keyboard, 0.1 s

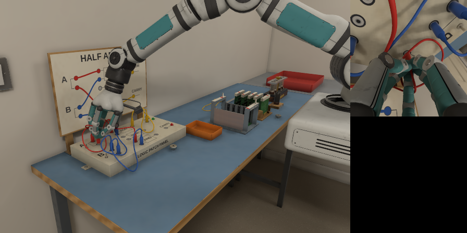R -244 362 798, -31 93 -19, -76 -37 -53, 3, tips 0 -4 140, 8 1 145, 6 10 147, -8 10 147, -9 1 145. Base. Camera 440, 0 35 94, 100 -1 0

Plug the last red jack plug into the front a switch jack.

> x3
